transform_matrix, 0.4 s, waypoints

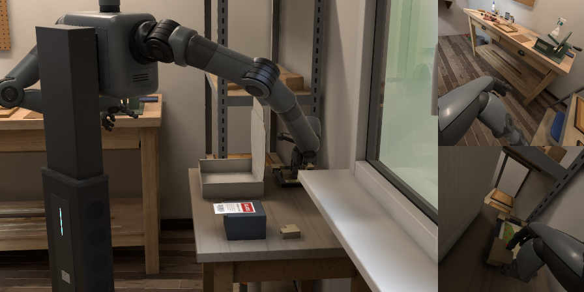R 558 -339 54, -5 14 -99, 82 57 4, 15, tips 16 21 123, 25 61 125, 6 45 64, -14 42 56. L 297 296 189, 74 -1 -68, 26 -92 30, 96, tips 17 13 122, 29 -106 123, 6 -107 125, -18 -107 121. Base. Camera -1017 -1499 699, 69 67 -27, 70 -72 0
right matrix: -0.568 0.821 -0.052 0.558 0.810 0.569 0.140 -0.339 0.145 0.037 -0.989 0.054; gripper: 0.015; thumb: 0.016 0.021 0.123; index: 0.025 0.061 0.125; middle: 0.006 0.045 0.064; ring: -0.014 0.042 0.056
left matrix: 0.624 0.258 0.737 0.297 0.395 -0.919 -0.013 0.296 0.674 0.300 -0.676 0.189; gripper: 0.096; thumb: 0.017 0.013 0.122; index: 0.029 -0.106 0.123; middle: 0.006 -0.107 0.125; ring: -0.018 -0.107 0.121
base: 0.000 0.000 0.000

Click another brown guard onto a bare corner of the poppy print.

right matrix: -0.575 0.817 -0.055 0.550 0.805 0.576 0.140 -0.331 0.146 0.036 -0.989 0.032; gripper: 0.000; thumb: 0.020 0.039 0.119; index: 0.024 0.044 0.119; ring: -0.013 0.042 0.056
left matrix: 0.625 0.259 0.737 0.298 0.396 -0.918 -0.013 0.297 0.673 0.300 -0.676 0.188
